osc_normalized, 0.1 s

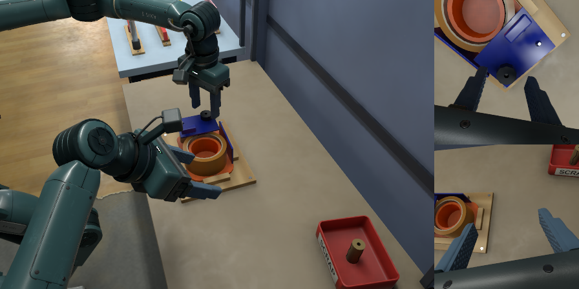R 475 -218 169, 71 16 -69, 22 -98 0, 80. L 559 27 107, -1 0 -100, -49 87 1, 50. Base. Camera 391 -605 617, 21 69 -69, 95 -32 -3

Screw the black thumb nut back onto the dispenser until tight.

[0.000, 0.000, 0.000, 0.000, 0.000, 0.000, -0.46, -0.003, 0.040, 0.074, 0.009, -0.046, 0.000, -0.45, 0.000, 0.000, 0.000]
